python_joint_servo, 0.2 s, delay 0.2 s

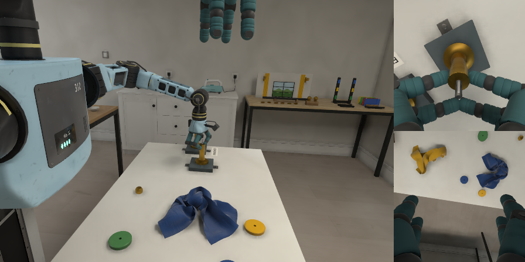R joints 156 21 -119 77 147 -107 -42, 396 -112 502, 0 0 -100, 0 100 0, 112, tips 19 -66 131, 19 66 131, -19 66 131, -19 -66 131. L joints 103 83 -118 99 -91 75 -112, 422 455 77, 0 0 -100, -60 -80 0, 17, tips 19 16 109, 19 -18 109, -19 -6 104, -19 6 104. Torso joints 690. Base. Camera 331 -474 475, 8 94 -32, 100 -8 3
right.servo_j([2.720, 0.375, -2.077, 1.341, 2.568, -1.860, -0.738])
right.gripper.move(0.112)
right.move_thumb(0.019, -0.066, 0.131)
right.move_index(0.019, 0.066, 0.131)
right.move_middle(-0.019, 0.066, 0.131)
right.move_ring(-0.019, -0.066, 0.131)
left.servo_j([1.799, 1.451, -2.061, 1.723, -1.581, 1.304, -1.949])
left.gripper.move(0.017)
left.move_thumb(0.019, 0.016, 0.109)
left.move_index(0.019, -0.018, 0.109)
left.move_middle(-0.019, -0.006, 0.104)
left.move_ring(-0.019, 0.006, 0.104)
torso.move(0.690)
base.move(0.000, 0.000, 0.000)

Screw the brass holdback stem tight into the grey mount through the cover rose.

right.servo_j([2.721, 0.376, -2.077, 1.342, 2.568, -1.860, -0.737])
left.servo_j([1.834, 1.464, -2.025, 1.750, -1.579, 1.374, -1.946])
left.gripper.move(0.054)
left.move_thumb(0.019, 0.040, 0.119)
left.move_index(0.019, -0.041, 0.120)
left.move_middle(-0.019, -0.032, 0.116)
left.move_ring(-0.019, 0.032, 0.116)
